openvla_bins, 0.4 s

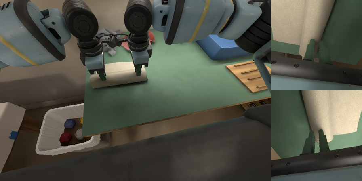R 9 -83 438, 1 53 85, -20 -83 52, 12. L -135 -61 424, 0 54 84, 20 83 -52, 12. Base. Head -12 58. Camera 393, 0 -53 -85

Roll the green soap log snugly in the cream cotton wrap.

127 124 133 128 128 128 28 127 124 133 128 128 128 28 128 128 128 128 128
